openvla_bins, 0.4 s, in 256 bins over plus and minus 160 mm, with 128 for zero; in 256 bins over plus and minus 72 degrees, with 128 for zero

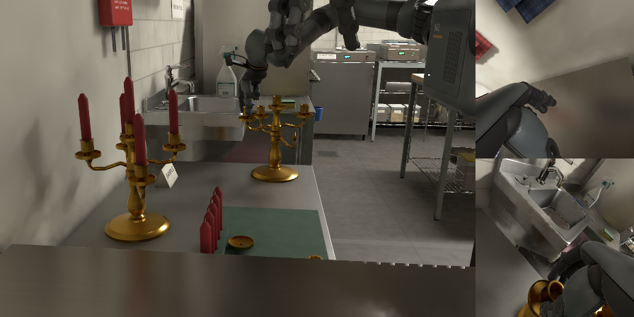R 28 -154 1345, 0 96 28, -16 -28 95, 30, tips 17 23 124, 26 70 124, 6 71 125, -14 43 56. L 93 -141 521, -1 95 30, 86 -15 49, 96, tips 17 13 122, 29 -106 123, 6 -107 125, -18 -107 121. Base. Camera 1280, 1 -95 -30

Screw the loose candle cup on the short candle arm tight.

129 129 127 129 52 104 89 128 128 128 128 130 128 128 129 128 128 126 134 128 128 128 128 128 128 255 128 128 128 128 128 128 128 128 128 128 128 128 128 128 128
